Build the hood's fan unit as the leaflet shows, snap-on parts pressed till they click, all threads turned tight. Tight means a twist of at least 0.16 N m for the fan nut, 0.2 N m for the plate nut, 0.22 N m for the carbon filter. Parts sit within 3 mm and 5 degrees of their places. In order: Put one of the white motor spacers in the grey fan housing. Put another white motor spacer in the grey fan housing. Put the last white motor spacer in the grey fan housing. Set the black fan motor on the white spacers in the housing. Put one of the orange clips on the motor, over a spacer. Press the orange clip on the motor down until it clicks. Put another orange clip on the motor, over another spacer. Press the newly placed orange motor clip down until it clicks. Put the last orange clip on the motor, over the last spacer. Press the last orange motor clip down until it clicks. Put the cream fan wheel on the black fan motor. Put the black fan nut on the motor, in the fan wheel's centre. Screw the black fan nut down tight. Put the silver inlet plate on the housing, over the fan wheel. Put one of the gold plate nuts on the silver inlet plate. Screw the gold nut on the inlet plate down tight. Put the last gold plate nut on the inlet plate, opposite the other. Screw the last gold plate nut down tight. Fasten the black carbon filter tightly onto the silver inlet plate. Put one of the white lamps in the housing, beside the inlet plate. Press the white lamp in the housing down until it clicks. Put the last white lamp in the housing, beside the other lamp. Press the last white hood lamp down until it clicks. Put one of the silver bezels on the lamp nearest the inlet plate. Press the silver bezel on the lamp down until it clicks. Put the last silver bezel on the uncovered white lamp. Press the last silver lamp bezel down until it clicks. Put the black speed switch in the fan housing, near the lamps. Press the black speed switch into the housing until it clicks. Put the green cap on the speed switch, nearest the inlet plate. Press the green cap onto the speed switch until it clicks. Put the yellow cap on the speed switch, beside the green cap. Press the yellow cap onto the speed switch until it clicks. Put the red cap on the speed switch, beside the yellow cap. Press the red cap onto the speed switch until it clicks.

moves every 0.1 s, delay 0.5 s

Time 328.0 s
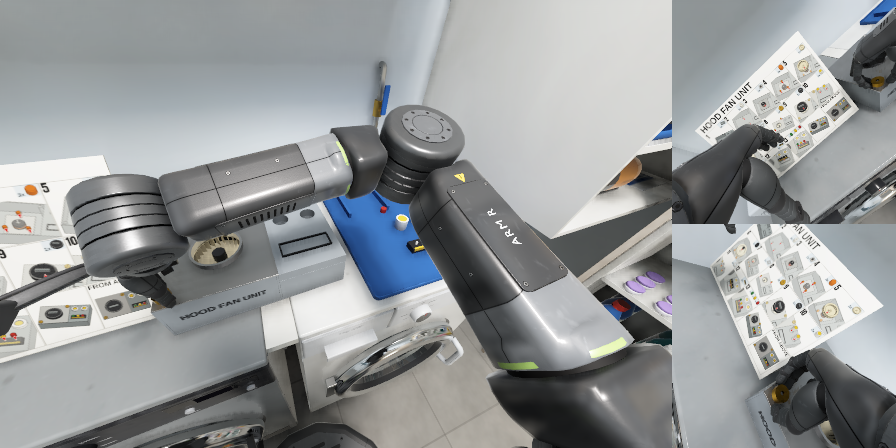C542 R434588297500600500418500557028t514525624i524568625m506568625r490542561l478540555e527535318 L378564256500600500525500403096t515512623i521394624m504394625r487393622l472396602e375562170 E480535

R501499499500488501500r500500502e506503503
R501499499500481500500l501500501
R502499500500478500500r500499501
R502499501500482500500r500499501
R501499500500490501500l500499501
hold
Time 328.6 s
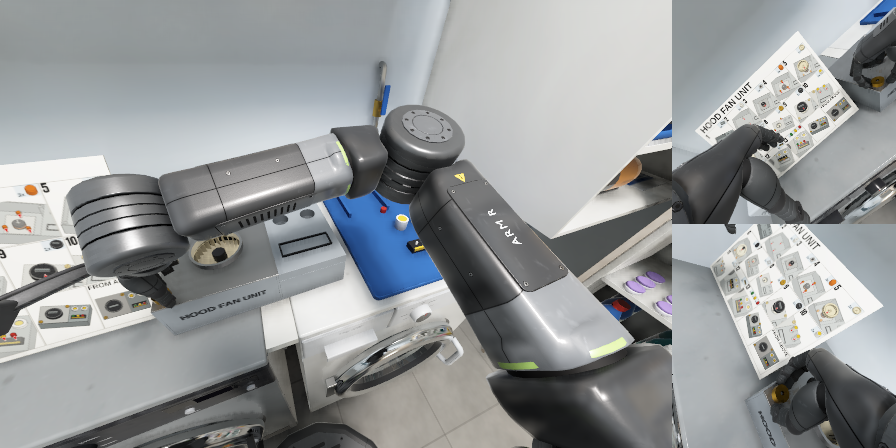C542 R434588297500600500416500554028t514525624i524568625m506568625r490541564l478540558e528536318 L378564256500600500525500403096t515512623i521394624m504394625r487393622l472396602e375562170 E480535

hold
hold
hold
hold
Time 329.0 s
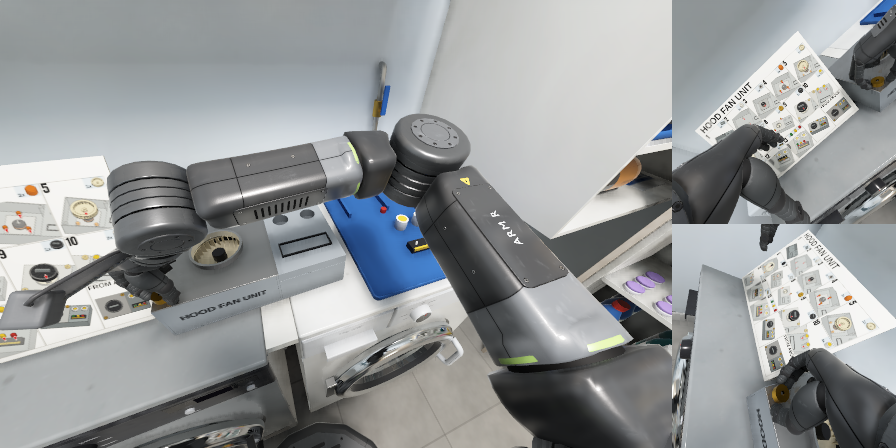C542 R434588297500600500405500531028t514525624i524568625m506568625r490541565l479540559e531539320 L378564256500600500525500403096t515512623i521394624m504394625r487393622l472396602e375562170 E480535

Rt501501500i500498500m500498500
Rt501503500i500496500m500496500
R501498499500499500500m500496500
Rt500503500i500496500m500496500
R501499500500500500500t500503500i500496500m500496500
Rt500505499i500498499m500497499
R502499500500501500500t502521493i499491496m500490495r500500498l501500498
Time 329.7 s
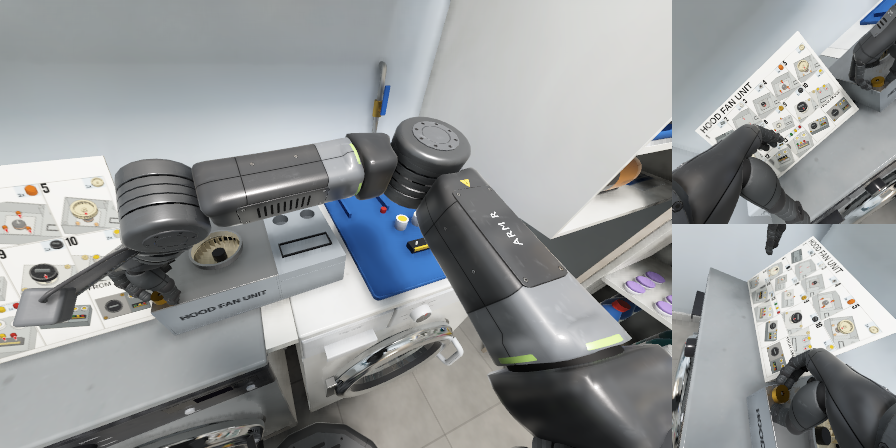C542 R434588297499600500405500530027t515526624i524567625m506567625r490540566l478539559e531539320 L378564256500600500525500403096t515512623i521394624m504394625r487393622l472396602e375562170 E480535

R502499499500503500500t504535485i497484494m500484492r500500497
R501499499500506500500t505538482i497481493m499482491r500500497l501500497
R501498499500507500500t505538481i497480492m499480490r500500497
R501498500500507500500r500500497l501500497
R501499500500507500500r500500497
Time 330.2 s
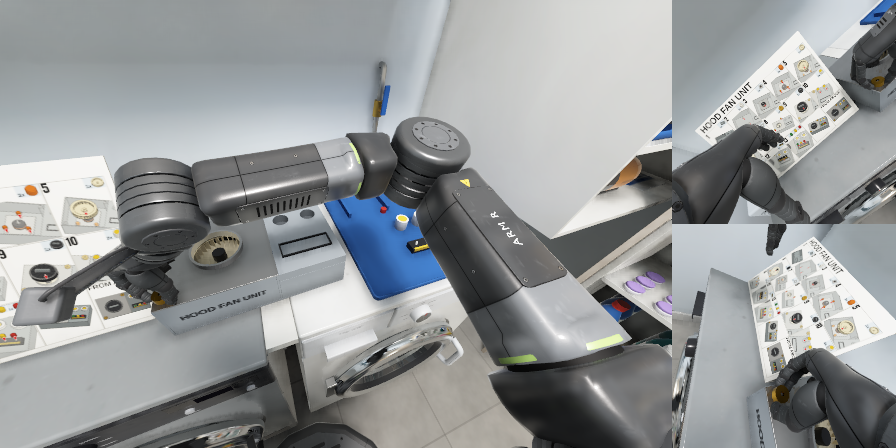C542 R434588297500600500405500530020t515528624i524563625m506563625r490540566l478539559e531539320 L378564256500600500525500403096t515512623i521394624m504394625r487393622l472396602e375562170 E480535

R501499498500507500500t507537482i496482493r500500497l500500498e493494496
R501498497500507500500t510533485i496484494m494482491r500501497l500500498
R501498497500507500500t511531487i496485495m494483492l500501498
R501498498500508500500t512528488i496487495m496484492
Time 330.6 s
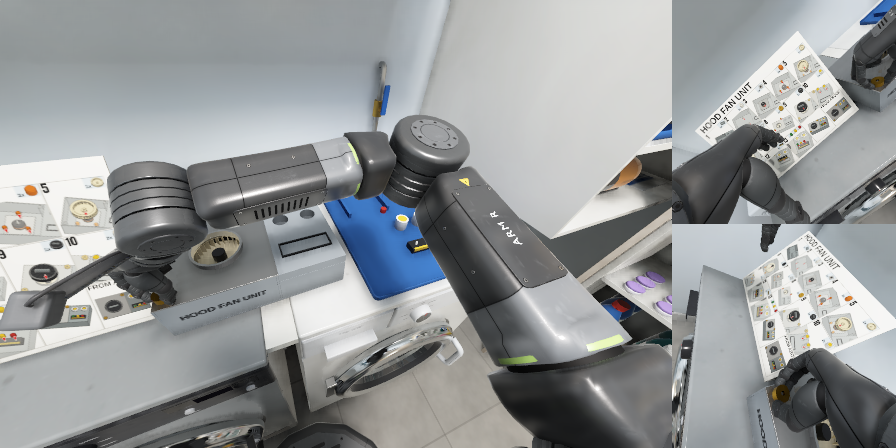C542 R434588297500600500407500537017t514531623i525561625m509562625r490540562l479539556e530538320 L378564256500600500525500403096t515512623i521394624m504394625r487393622l472396602e375562170 E480535

R501499498500508500500t513526490m499486494r499501498l500501499
R501499498500508500500t514525490i497488495m500487494l500501499
R501499498500507500500t514524491r500501499
R501498497499507500500t514524491m500489495r500502499l500501499
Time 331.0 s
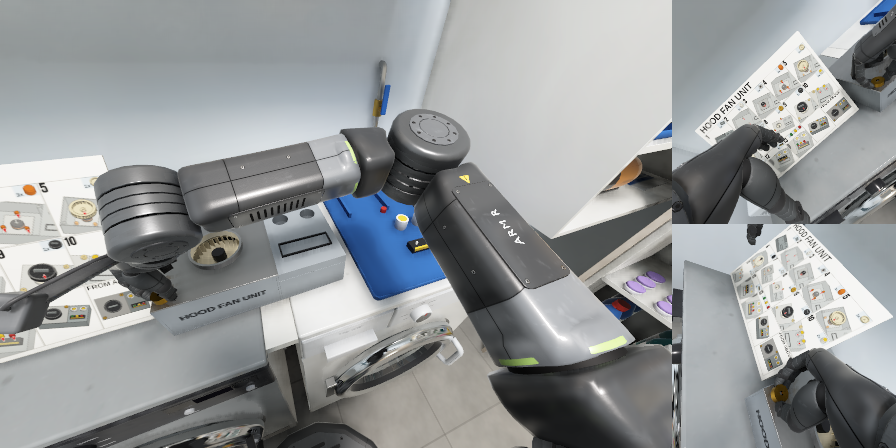C542 R434588297500600500411500546015t509532623i525561625m507562625r490541558l479539553e529536318 L378564256500600500525500403096t515512623i521394624m504394625r487393622l472396602e375561170 E480535

R500498497499507500500t514525491i497486495
R500498496500505500500t514526490i496484494
Rt515526489
hold
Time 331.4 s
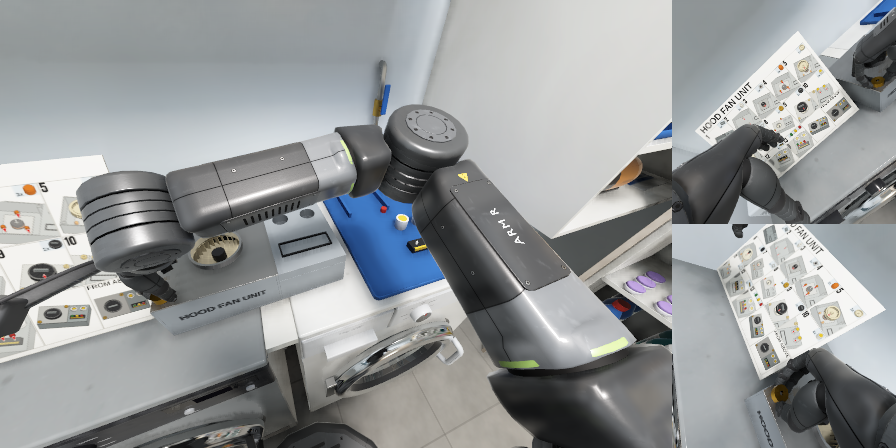C542 R434588297500600500416500555014t510532623i525562625m506560624r490542556l479541552e527535318 L378564256500600500525500403096t515512623i521394624m504394625r487393622l472396602e375562170 E480535

Rt516525490
hold
Rt509513496i498492497m500495498
Rt499500500i500499500m500499500
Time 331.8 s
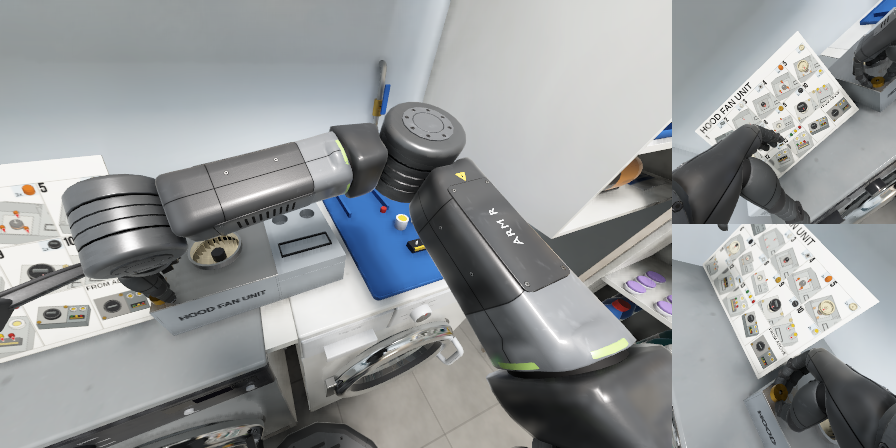C542 R434588297500600500421500561014t510532623i525562625m506559624r490543556l478541551e526534317 L378564256500600500525500403096t515512623i521394624m504394625r487393622l472396602e375562170 E480535

Rt500499500i500501500m500501500
R500499497t501499500i500502500m500501500
Rt502498500i500502500m500502500
Rt502498500i500503500m500502500
Rt502496500i500503500m500503499
Ri500501500m500503499
hold
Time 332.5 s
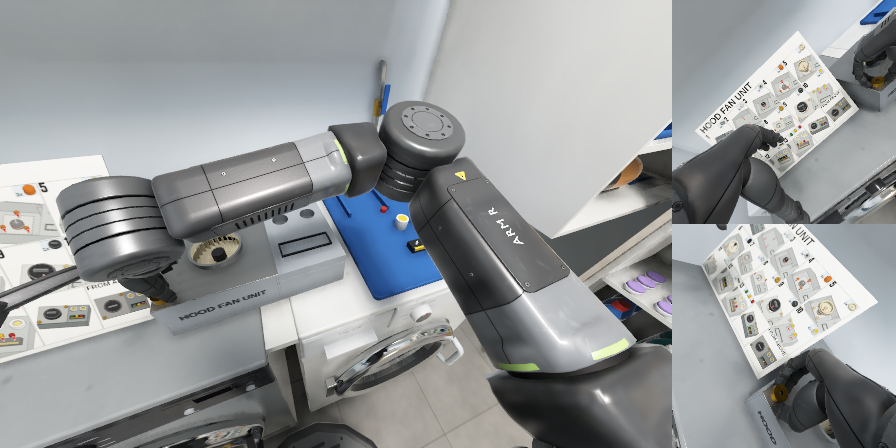C542 R434588297500600500421500561018t508530623i525564625m506562625r490543556l478541551e526534317 L378564256500600500525500403096t515512623i521394624m504394625r487393622l472396602e375562170 E480535

Rt499500500
Rt501500500r500499501l500499501
Rt502500501i499501500m501501501r500499502
Rt503500501r500498506l500499504
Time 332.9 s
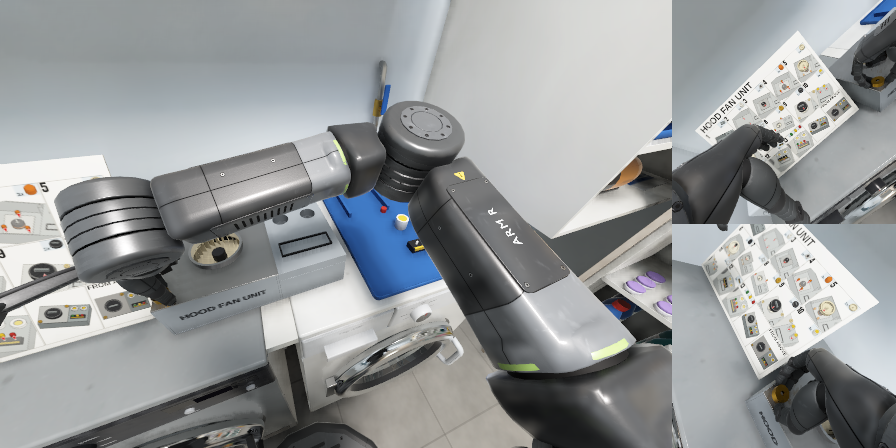C542 R434588297500600500421500561026t511526623i525567625m506566624r490543556l478541551e526534317 L378564256500600500525500403096t515512623i521394624m504394625r487393622l472396602e375562170 E480535

Rt503500501r500499504
Rm500501500r500499506l501499506
Rr500499505
Rt501500500l501499504
R501497500r500500502
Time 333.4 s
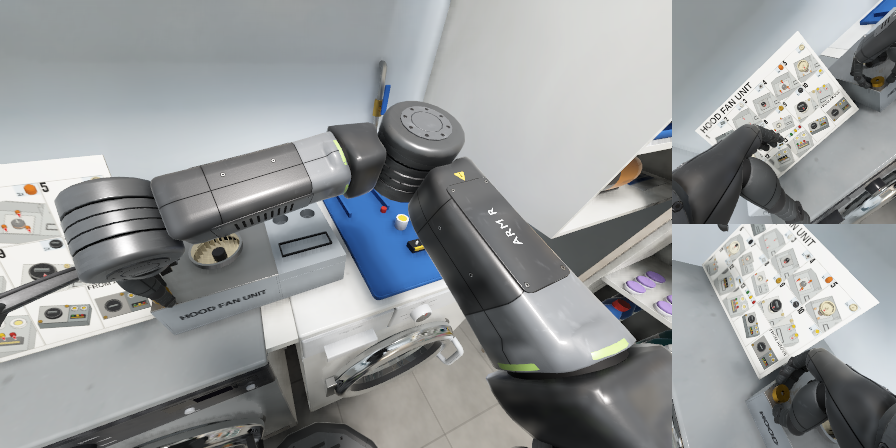C542 R434588297500600500421500561027t512526624i524568625m506567625r490542558l478540553e526534317 L378564256500600500525500403096t515512623i521394624m504394625r487393622l472396602e375561170 E480535

R501490500
R502481500e501489497
R505476501e505487497
R510476502t500498500i500502500m500502500e508487498
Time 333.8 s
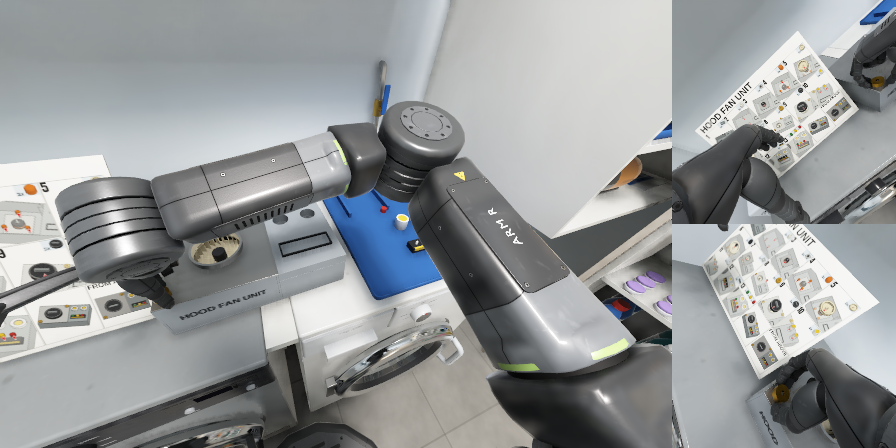C542 R434588297500600500421500561028t514526624i524568625m506568625r490540565l479539559e526534317 L378564256500600500525500403096t515512623i521394624m504394625r487393622l472396602e375561170 E480535

R519483505500499500500e518492503
R529491507500498500500i500502500e527497507
R541499512499497500500e540503511 Le501501499
R550502515500497500500e549506512
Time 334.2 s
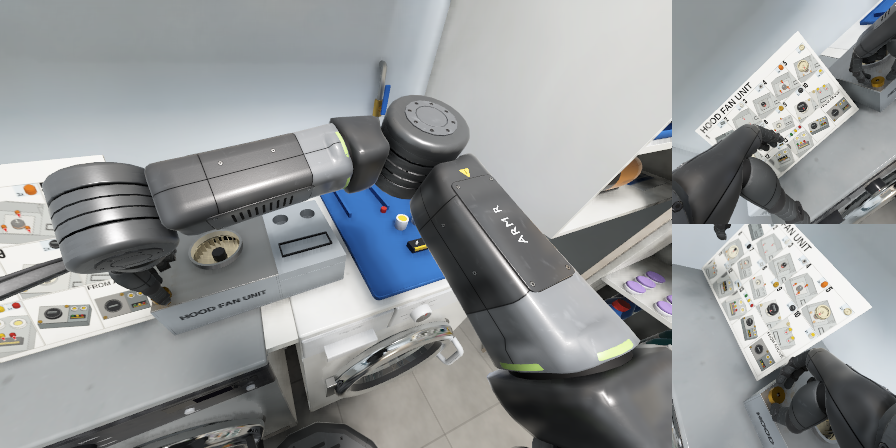C542 R435582297500600500421500561028t515526624i524568625m506568625r490540566l479539560e527531316 L378564256500600500525500403096t515512623i521394624m504394625r487393622l472396602e375562170 E480535

R557504516500496500500e557509510
R560506516500496499500e562512507
R560506517499496499500e566513502
R560505517500496500500e567514496
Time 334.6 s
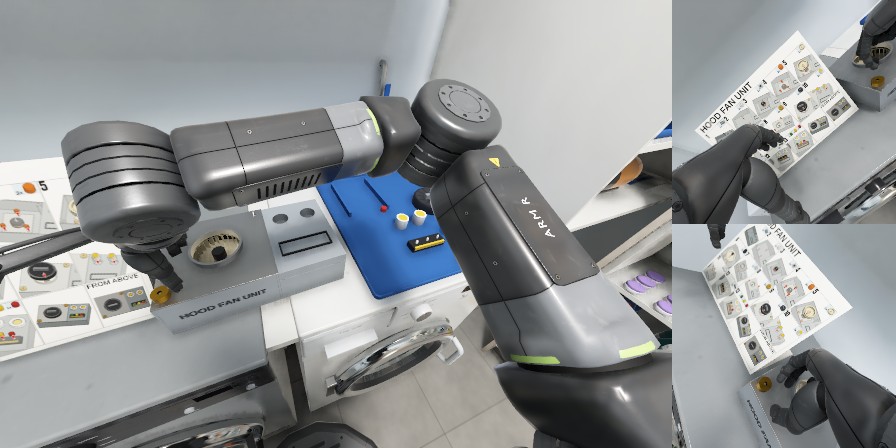C543 R445578299500600500420500559032t515524624i524570625m506570625r490540566l479539560e538529318 L379563255500600500525500403096t515512623i521394624m504394625r487393622l472396602e375561170 E480535

R560505517500496500500e569515490
R560505517500496500500
R560504517500496499500
R560505517500496499500
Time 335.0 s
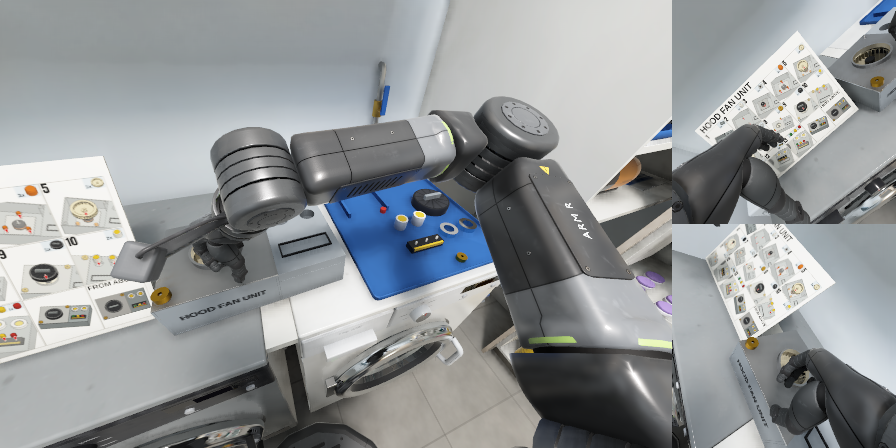C542 R466581306500600499417500555032t515524624i524570625m506570625r490540566l479539560e561534322 L378564256500600500525500403096t515512623i521394624m504394625r487393622l472396602e375561170 E480535

R560505517500496499500
R560505518500496500500
R560506518500496500500
R560505518500496500500
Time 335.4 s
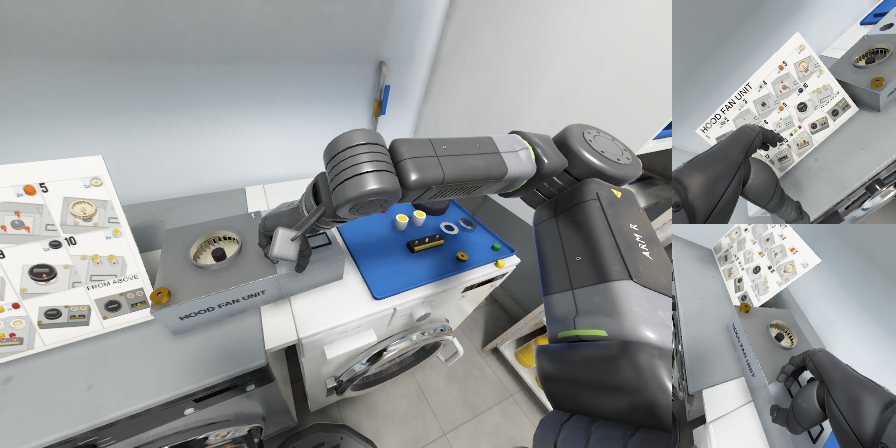C542 R489583312499600500414500551032t515524624i524570625m506570625r490540566l479539560e588541316 L378564256500600500525500403096t515512623i521394624m504394625r487393622l472396602e375561170 E480535

R560506517500496499500
R560505518500496499500
R560506518500496499500
R560505518500496500500
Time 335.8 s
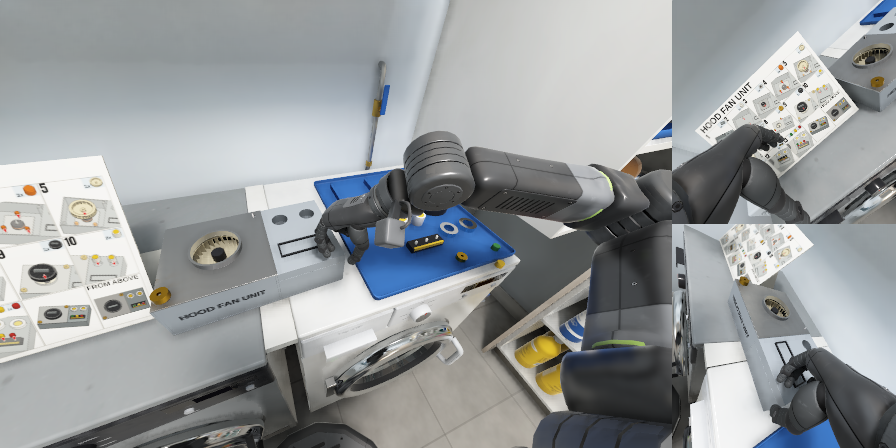C542 R512585319499600500411499546032t515524624i524570625m506570625r490540566l479539560e611550301 L378564256500600500525500403096t515512623i521394624m504394625r487393622l472396602e375561170 E480535

R560506518500495500500
R560505518500495500500
R560506518500496499500
R559505518500496499500e508505480
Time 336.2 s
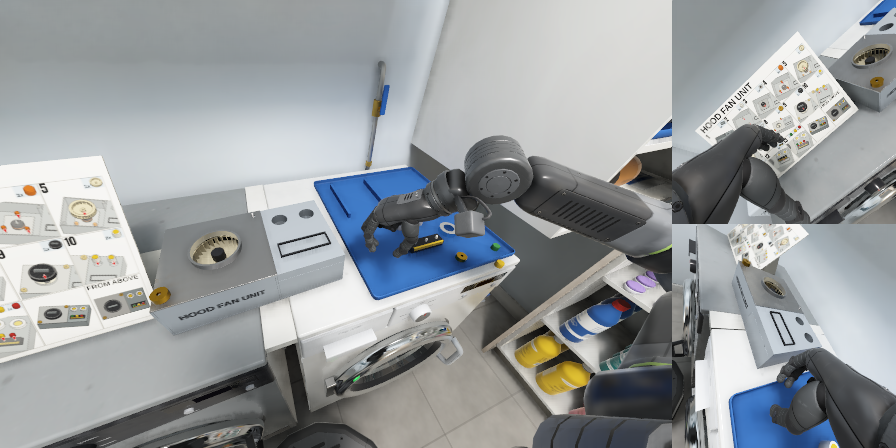C542 R535587326500600500409500541032t515524624i524570625m506570625r490540566l479539560e625556283 L378564256500600500525500403096t515512623i521394624m504394625r487393622l472396602e375561170 E480535

R556505517500496499500e505505486
R553505516500496499500e503504491
R545506514500497499500e502502495
R535509511500498499500e502502498
